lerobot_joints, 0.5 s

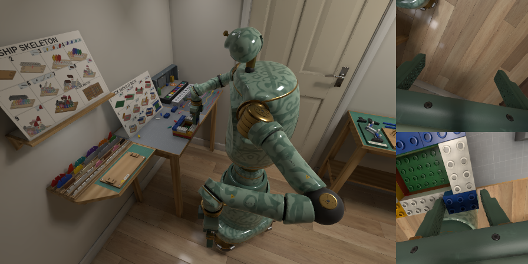R joints 39 57 -49 134 101 -123 -60, 344 -249 66, 1 0 -100, -25 -97 0, 57. L joints -62 54 56 135 101 -102 45, 215 470 84, 0 0 -100, 0 100 0, 110. Torso joints 280. Base. Camera 227 824 792, 8 -79 -61, -100 -10 0
{"right_j1.pos": 38.6, "right_j2.pos": 57.3, "right_j3.pos": -48.9, "right_j4.pos": 134.0, "right_j5.pos": 101.3, "right_j6.pos": -122.8, "right_j7.pos": -60.1, "right_grip.pos": 51, "left_j1.pos": -61.9, "left_j2.pos": 54.1, "left_j3.pos": 55.8, "left_j4.pos": 134.7, "left_j5.pos": 100.7, "left_j6.pos": -101.6, "left_j7.pos": 44.5, "left_grip.pos": 100, "t1.pos": 279.5, "forward.pos": 0.0, "left.pos": 0.0, "turn_left.pos": 0.0}

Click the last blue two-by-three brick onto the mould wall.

{"right_j1.pos": 45.7, "right_j2.pos": 58.6, "right_j3.pos": -48.4, "right_j4.pos": 132.1, "right_j5.pos": 109.9, "right_j6.pos": -125.7, "right_j7.pos": -59.7, "right_grip.pos": 56, "left_j1.pos": -61.8, "left_j2.pos": 54.2, "left_j3.pos": 55.8, "left_j4.pos": 134.7, "left_j5.pos": 100.7, "left_j6.pos": -101.6, "left_j7.pos": 44.6, "left_grip.pos": 100, "t1.pos": 279.5, "forward.pos": 0.0, "left.pos": -0.1, "turn_left.pos": 0.0}
